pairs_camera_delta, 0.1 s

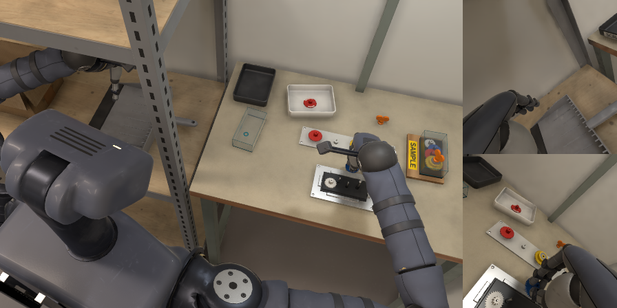R 296 24 1057, 1 53 85, 27 -82 50, 1, tips 15 37 124, 24 53 126, 6 53 125, -10 40 62, -21 40 56. L -286 -197 1165, 0 53 85, -28 81 -51, 96, tips 15 12 123, 21 -106 124, 4 -106 125, -12 -107 122, -28 -104 102. Camera 982, 0 -53 -85

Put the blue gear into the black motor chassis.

R: position x=-22 y=+17 z=-5 rotation rx=-0.3 ry=-0.4 rz=+0.0 grip=-1 thumb thumb_x=+0 thumb_y=+3 thumb_z=-1 index index_x=-1 index_y=-2 index_z=-1 middle middle_x=+0 middle_y=-2 middle_z=-1 ring ring_x=+0 ring_y=+0 ring_z=+0 little little_x=+0 little_y=+0 little_z=+0 | L: position x=+0 y=+0 z=+0 rotation rx=+0.0 ry=-0.1 rz=-0.1
